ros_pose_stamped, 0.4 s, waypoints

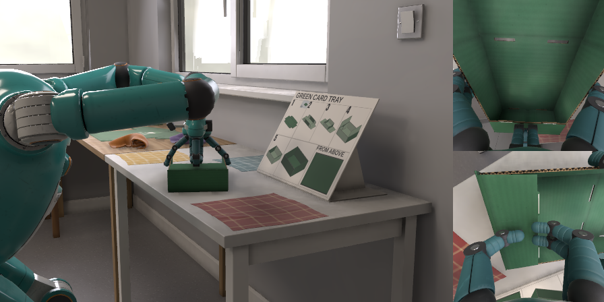R 528 23 69, 3 12 -99, 32 94 13, 10, tips 0 -15 128, 12 12 131, -12 12 131. L 563 125 46, -6 -13 -99, 95 -32 -1, 126, tips 0 96 130, 12 -95 133, -12 -92 135. Base. Camera 65 -1405 365, 36 92 -17, 93 -36 -1
right_pose: {position: {x: 0.5283, y: 0.0231, z: 0.0690}, orientation: {x: 0.162, y: 0.985, z: 0.064, w: 0.007}}
right_gripper: {position: 0.0104}
right_thumb: {thumb_x: 0.0000, thumb_y: -0.0151, thumb_z: 0.1284}
right_index: {index_x: 0.0115, index_y: 0.0123, index_z: 0.1308}
right_middle: {middle_x: -0.0115, middle_y: 0.0124, middle_z: 0.1310}
left_pose: {position: {x: 0.5630, y: 0.1248, z: 0.0460}, orientation: {x: 0.811, y: 0.580, z: -0.061, w: 0.035}}
left_gripper: {position: 0.1261}
left_thumb: {thumb_x: 0.0000, thumb_y: 0.0963, thumb_z: 0.1304}
left_index: {index_x: 0.0115, index_y: -0.0953, index_z: 0.1330}
left_middle: {middle_x: -0.0115, middle_y: -0.0925, middle_z: 0.1346}
base: {forward: 0.0000, left: 0.0000, turn_left: 0.000}

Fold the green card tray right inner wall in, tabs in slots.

right_pose: {position: {x: 0.5267, y: 0.0188, z: 0.0674}, orientation: {x: 0.162, y: 0.985, z: 0.064, w: 0.007}}
right_gripper: {position: 0.0068}
right_thumb: {thumb_x: 0.0000, thumb_y: -0.0131, thumb_z: 0.1283}
right_index: {index_x: 0.0115, index_y: 0.0080, index_z: 0.1298}
right_middle: {middle_x: -0.0115, middle_y: 0.0080, middle_z: 0.1299}
left_pose: {position: {x: 0.5630, y: 0.1248, z: 0.0452}, orientation: {x: 0.812, y: 0.580, z: -0.061, w: 0.035}}
left_thumb: {thumb_x: 0.0000, thumb_y: 0.0923, thumb_z: 0.1334}
left_index: {index_x: 0.0115, index_y: -0.0938, index_z: 0.1338}
left_middle: {middle_x: -0.0115, middle_y: -0.0902, middle_z: 0.1363}
base: {forward: 0.0001, left: 0.0000, turn_left: 0.000}
